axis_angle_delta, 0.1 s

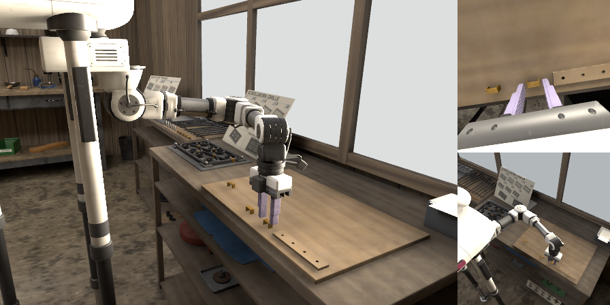R 498 -384 41, -1 0 -100, 5 -100 0, 36. Base. Camera 34 -1001 434, 47 84 -28, 87 -49 1

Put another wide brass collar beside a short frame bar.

position: 0.0 0.0 -0.5
base: 0.0 0.0 0.0
